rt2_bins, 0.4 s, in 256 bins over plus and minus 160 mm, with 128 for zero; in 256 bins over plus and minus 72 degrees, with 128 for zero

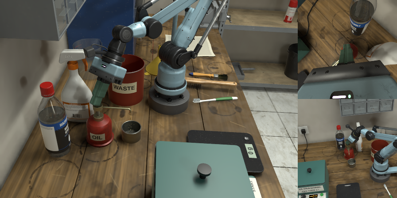R 234 222 157, 33 47 -82, 82 -57 0, 0. Camera 74 904 679, 0 -80 -59, -100 -4 4

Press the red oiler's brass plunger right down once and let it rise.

0 128 128 123 128 128 128 255
